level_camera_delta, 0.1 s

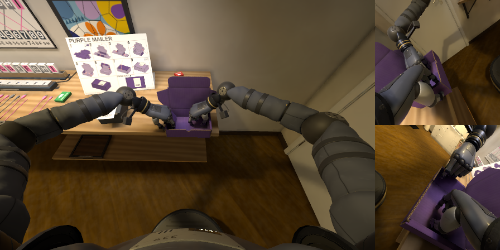R 47 545 431, 0 100 1, -100 0 0, 16, tips 15 25 124, 16 68 125, 7 44 75, -10 40 66, -22 39 60. L -94 519 391, 16 99 0, -99 16 0, 10, tips 15 -31 123, 15 -69 125, 6 -43 68, -10 -41 61, -21 -40 55. Base. Head 0 52. Camera 1362, 0 79 62, 100 0 0

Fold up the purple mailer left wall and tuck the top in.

R501519497499500499507t501498501i499512502m500500500r500500500l500500500 L498509502500500501496t500499500i500506499m500500501r500500500l501500501 B500500500 E499500
